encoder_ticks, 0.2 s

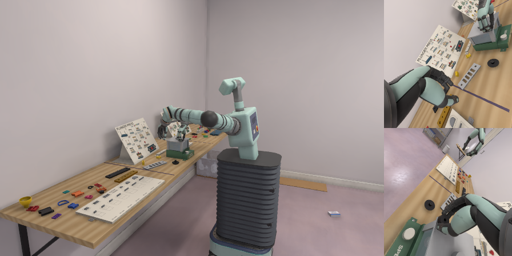R joints 74 26 -44 98 96 -93 27, 484 64 156, 0 0 -100, 27 96 0, 19, tips 14 22 104, 20 53 105, 6 54 106. L joints 119 113 -103 113 128 -61 8, 465 388 251, 0 0 -100, -88 48 0, 23, tips 12 -22 105, 20 -57 105, 6 -57 105. Torso joints 191. Base. Camera -335 1812 687, 38 -90 -22, -92 -39 1
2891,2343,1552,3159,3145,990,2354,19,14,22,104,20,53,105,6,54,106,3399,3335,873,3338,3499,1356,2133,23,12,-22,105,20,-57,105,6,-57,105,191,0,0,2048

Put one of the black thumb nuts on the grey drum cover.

2888,2347,1527,3209,3040,976,2562,4,13,29,102,20,50,105,5,49,104,3398,3333,872,3337,3499,1357,2132,23,12,-21,105,20,-57,105,6,-57,105,192,0,0,2048
